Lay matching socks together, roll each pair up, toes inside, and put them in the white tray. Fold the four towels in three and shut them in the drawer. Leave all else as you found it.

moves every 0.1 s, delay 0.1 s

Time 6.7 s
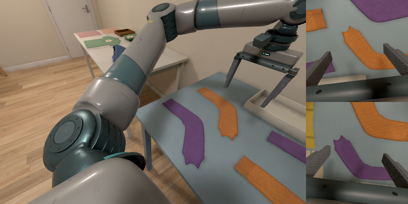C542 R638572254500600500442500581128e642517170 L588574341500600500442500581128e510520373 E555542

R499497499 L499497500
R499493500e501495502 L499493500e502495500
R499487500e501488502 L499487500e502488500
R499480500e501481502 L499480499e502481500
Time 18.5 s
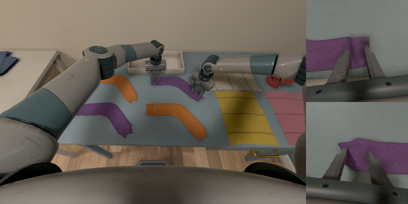C558 R573671370500600500438500579048e630564319 L506671401500600501400500491035e453576339 E500558

R497502502499500500490 L504502498
R497502502500500500490 L504502498500500500494
R497502502500500500490 L504502498
R497502502500500500490 L504501499500500500494
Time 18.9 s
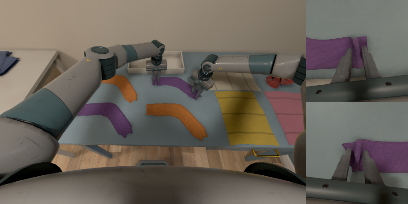C558 R573671371500600500438499579024e629564319 L508670400500600500400500491024e456576338 E500558

R497502502 L504502499
R498502502500500499494 L504502499500500499494
R497502503 L504502499
R497501502500500500496 L504502499500500499495
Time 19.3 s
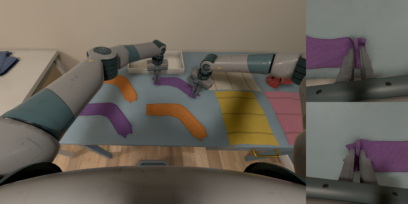C558 R572671372500600500438500579012e628564320 L509670401500600500400500491013e457576338 E500558

R497502503 L504502499
R497502502500500500495 L504502499
R497502502 L504502498
R497502502 L503501498
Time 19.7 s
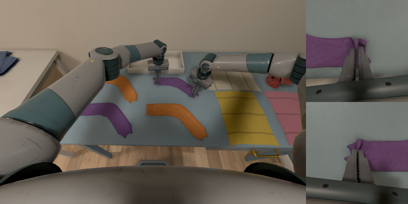C558 R571671373500600500438500578003e627564321 L510670401500600500400500491007e458576338 E500558

L502502498
hold
hold
hold
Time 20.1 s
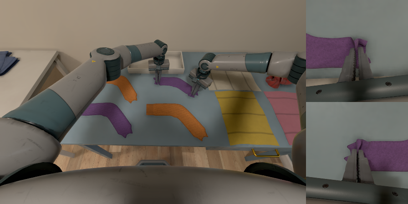C558 R570671373500600500438500578003e626565321 L511670401500600500400500491007e459576337 E500558

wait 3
R499493500 L500493498
R499484499 L500484498
R498469499 L498469499500500500495
R497456498 L496456498
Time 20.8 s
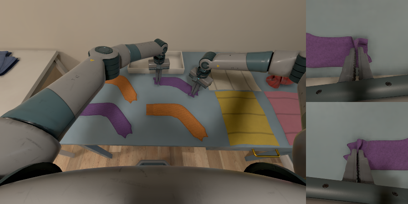C558 R570668373500600500438500579003e626563320 L511668400500600500400500491007e458575337 E500558

R494449497 L494449497
R492447497 L491447496
R488450496 L487449496e479470507
R482453495 L482453494e473470505
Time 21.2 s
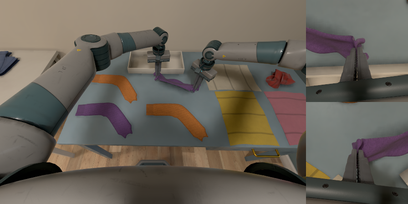C558 R569652373500600501438499579003e629556320 L509652400500600501400500491003e451567340 E500558

R473460491499500500500 L473460490e465473504
R464468486 L464468485
R458476482e480487516 L457476482
R454481481 L454481480
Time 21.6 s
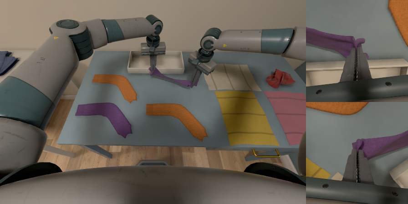C558 R560639369500600500438500579003e627549321 L500639397500600501400500491003e438557342 E500558

R454484481 L453484480
R454486480 L453487479
R454488479 L453488479
R453489479 L452489479
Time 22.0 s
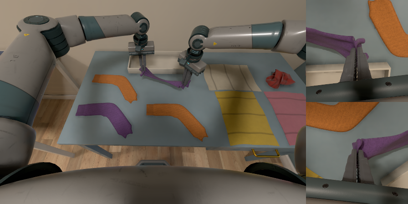C558 R543634362500600500438500579003e618546328 L484634390500600501400500491003e416552338 E500558

R452490479 L452490479e453492485
R452491480 L452491479e455491484
R452493480e462495518 L452493479
R452495480 L452495480
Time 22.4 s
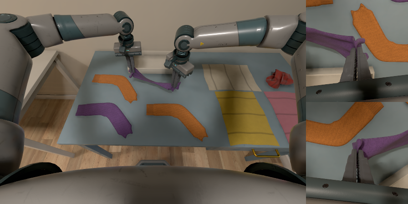C558 R529631357500600500438500579003e610544332 L470631384500600501400501491003e403549334 E500558

R452496480 L452497480
R452499480 L452499479
R452500480 L451500480
R452500481 L452499480
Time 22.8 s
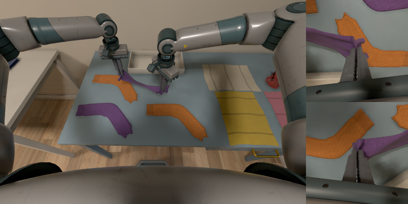C558 R513631350500600500438500579003e597544338 L454631377500600501400501491003e388548327 E500558

R452500481 L452500480
R452501481 L452501480
R452502481 L452502481500499500500
R453503480500499501500e452504506 L452503481e478502481
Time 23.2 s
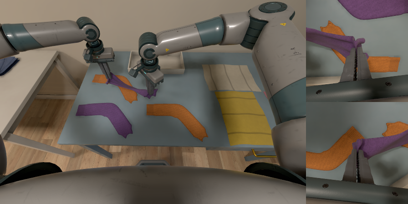C558 R497631344500600500438500579003e582545342 L438631371501600501400501491003e375549317 E500558

R453504481 L453504481
R453505481 L453504481
R453506481 L453506481
R454507482 L454507482
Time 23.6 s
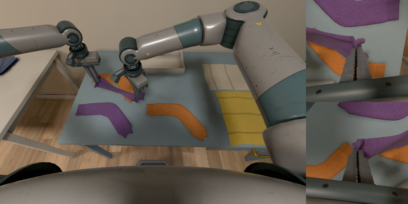C558 R481632338500600500438500578003e566546343 L422632365501600501400501490003e364548306 E500558

R461507485 L461507484499500501500
R470506488500500500500 L470506487
R483504493 L483503492
hold
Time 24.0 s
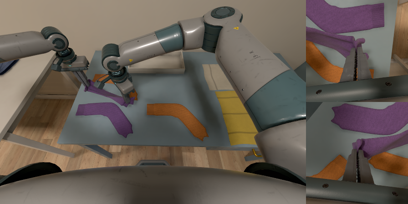C558 R469634334500600500438501578003e553549343 L409635360500600500400500490003e357549297 E500558

R499500498
hold
hold
hold
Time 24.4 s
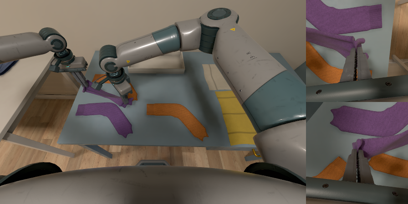C558 R467635333500600500438500578003e550549342 L408635360500600500400500490003e355550295 E500558

hold
hold
R503499499 L502498499
L503498499
R503499499
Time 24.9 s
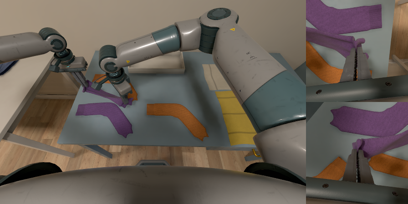C558 R468635333500600500438500578003e550549342 L408635360500600500400500490003e355550295 E500558

hold
L501499499
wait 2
R501503499 L501503499
R501508499 L501508499
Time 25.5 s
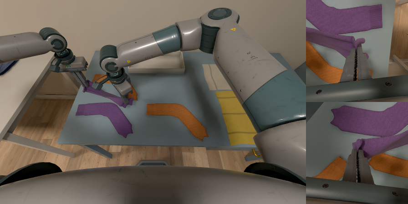C558 R468635333500600500438500578003e551549343 L408635360500600500400500490003e355550296 E500558

R500516498 L500516498
R500521498 L499521498
R499525496 L498525497e501508501
R498525494 L497525496
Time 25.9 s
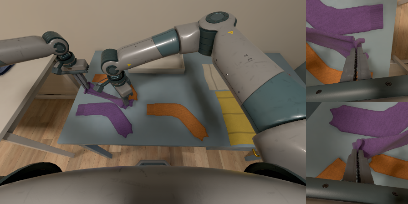C558 R468640333500600499438501578003e549553342 L408641360500600500400500490003e356552296 E500558

R496524491 L496523492
R495522487 L495521487
R494520483 L494519484
R493518482 L493518481
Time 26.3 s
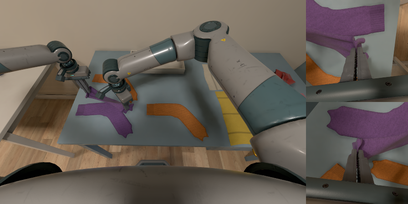C558 R466648331500600499438501578003e547558341 L406648358500600500400500490003e355554295 E500558

R493517481 L492518480
R493517481 L493517480
R493518481 L493518481
R493519481 L493518482
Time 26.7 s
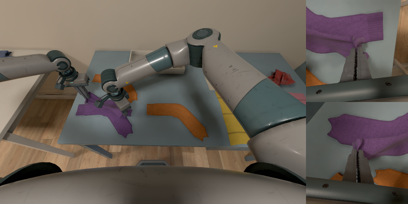C558 R464654325500600500438500578003e544562340 L404654352500600500400500490003e353557291 E500558

R493520482 L493519483
R493519483 L494519483
R494520483 L494519483
R494519484 L494519483
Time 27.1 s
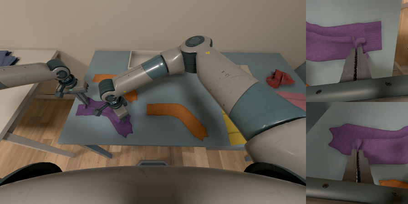C558 R461661319500600500438501578003e540568339 L401661346500600500400500490003e351559287 E500558

R495517485 L495517486
R496513489 L497513489e498502496
R498507493 L498507493
R500503496
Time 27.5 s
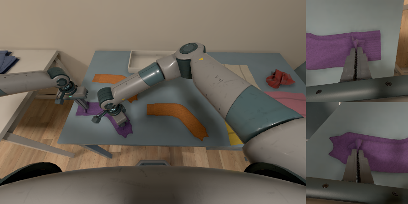C558 R459667315500600500438501578003e537572337 L399667342500600500400500490003e350561284 E500558

hold
hold
hold
R500500497 L500500496
R498500496 L500500494
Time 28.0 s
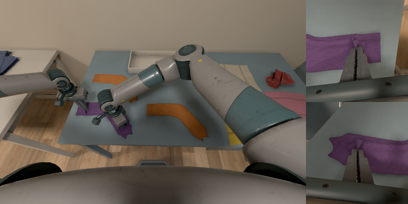C558 R459668314500600500438500578003e536573337 L399668341500600500400500490003e350561284 E500558

R498502495 L500502493
R498503496 L500503494
hold
hold
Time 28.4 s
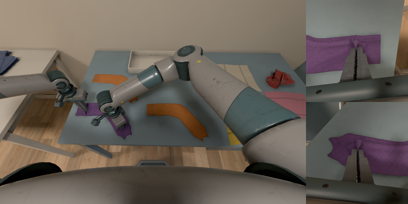C558 R458669313500600500438500578003e535574336 L399669340500600500400500490003e349562283 E500558

hold
R501499499500500500510 L500500498500500500510
R502499498500500500508 L499500498500500500508
R503499496500500500506 L497500498500500500513
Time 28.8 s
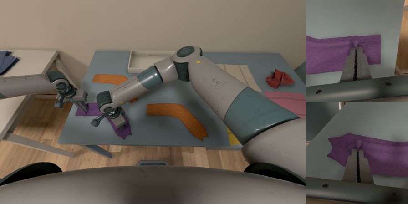C558 R458669313500600500438500578013e535574336 L399669339500600500400500490006e349562283 E500558

R504500495 L496500499
R504500495500500500514 L495499499500500500511
R504500494 L495499499
R504499494500500500508 L495499499500500500508
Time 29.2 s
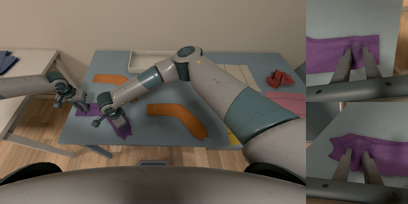C558 R459669312500600500438500578026e535574336 L397669339500600500400500490027e349562282 E500558

R505499494 L495500498
R505500495500500500508 L496500498500500500508
R505500495 L495499498
R504500494500500500508 L495499499500500500508
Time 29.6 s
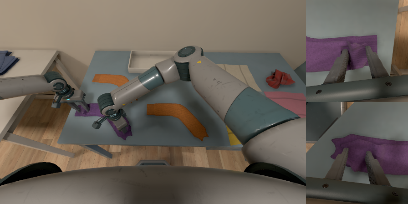C558 R460669310500600500438500578042e536574336 L395670339500600500400500490043e348561281 E500558

R504500494 L495500499
R504500494 L496500499
R504500496500500500497
L498499499
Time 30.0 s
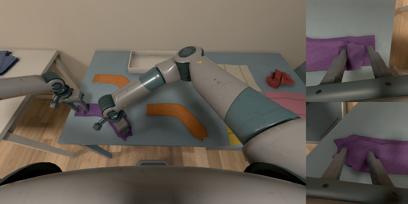C558 R461670309500600500438500578051e536574336 L394670339501600500400501490051e348561280 E500558

hold
hold
R501500499
hold
R501500499500500500503
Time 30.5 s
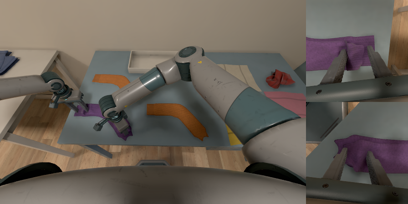C558 R462670308500600500438500578048e537575336 L393670339501600500400501490051e347561280 E500558

hold
R501500499500500500497
hold
hold
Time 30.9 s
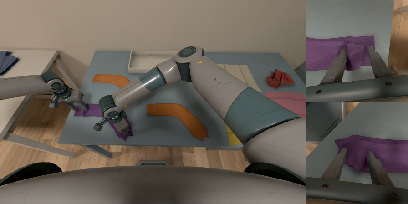C558 R462670308500600500437500578048e537575337 L393670339501600500400501490051e347561280 E500558

R501490499 L501489499
R501479501 L501478501
R501465507 L501464508
R501457515 L502457517
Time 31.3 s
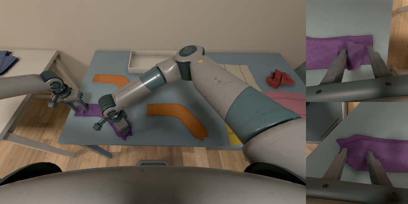C558 R462667308500600500437500578048e537573337 L393667339501600500400501490051e347560279 E500558

R503461527 L505461531
R504471538 L507471545
R506481546 L510481554e522496542
R506486550 L510485559500500501497e526498545
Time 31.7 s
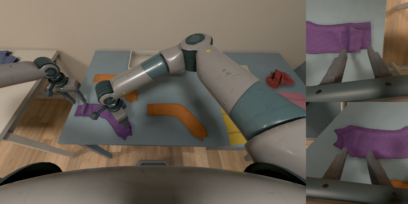C558 R462655316500600500437500578048e540564340 L394655348501600500400501490051e348557283 E500558

R506489550 L511489559e529498546
R506492549 L511491559
R506497550501503500500 L510497558501502500500
R506501550501505500500 L510501559501505500500
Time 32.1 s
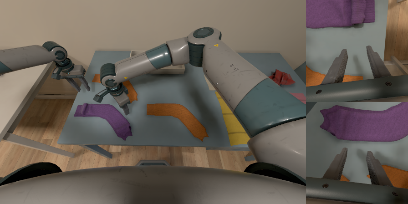C558 R463651333500600499437501578048e545561341 L397651367500600499400500490048e357556297 E500558

R506507550501507500500 L509507559501507500500
R506512550500507500500 L509511558501508501500
R506517549500507500500 L509516557501508501500e553517544
R505519546501507501500 L509519554502508501500e556519543
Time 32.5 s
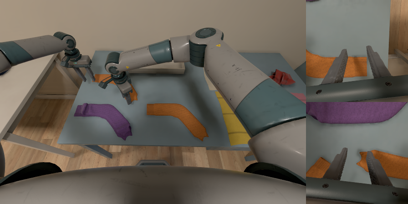C558 R465653350501600499443501582048e546562341 L399653387501600499400501497048e370560312 E500558

R505519539501506501500 L508519546502507501500
R504515530502505500500 L506516535502505501500
R502509517 L503509521502503501500
hold
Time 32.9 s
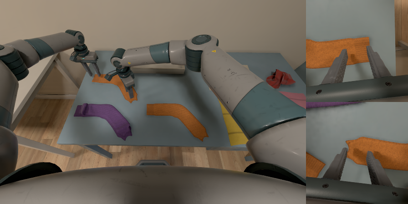C558 R466659364500600499449501586048e544567339 L402659404501600499400501505048e386565323 E500558

hold
R501499499
hold
hold
